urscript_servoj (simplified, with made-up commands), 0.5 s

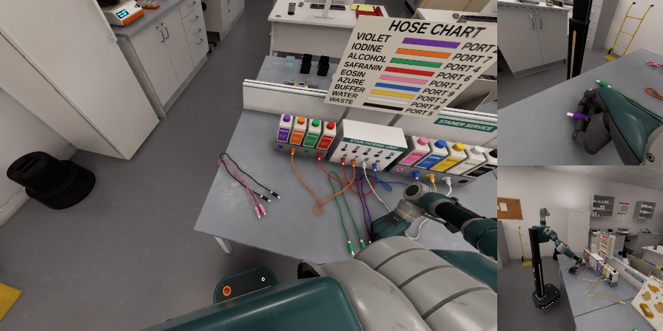R joints -37 67 4 68 103 -92 -118, 99 -522 815, -45 -3 -89, -4 100 -1, 0, tips 18 35 104, 23 58 106, 6 43 71, -10 40 63, -21 39 57. Torso joints 804. Base. Head -15 56. Camera 119 -25 1513, 54 -14 -83, -26 -97 0
servoj([-0.6486, 1.1677, 0.0768, 1.1789, 1.7896, -1.5993, -2.0626])
rq_move(254)
set_thumb([0.018, 0.035, 0.104])
set_index([0.023, 0.058, 0.106])
set_middle([0.006, 0.043, 0.071])
set_ring([-0.010, 0.040, 0.063])
set_little([-0.021, 0.039, 0.057])
set_torso([0.804])
set_base([0.000, 0.000, 0.0000])
set_head([-0.2618, 0.9784])

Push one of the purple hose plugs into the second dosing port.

servoj([-0.9260, 1.2319, 0.3156, 1.3034, 1.8793, -1.5937, -2.0171])
rq_move(255)
set_thumb([0.019, 0.041, 0.102])
set_index([0.020, 0.052, 0.104])
set_middle([0.006, 0.043, 0.065])
set_ring([-0.010, 0.041, 0.058])
set_little([-0.021, 0.040, 0.053])
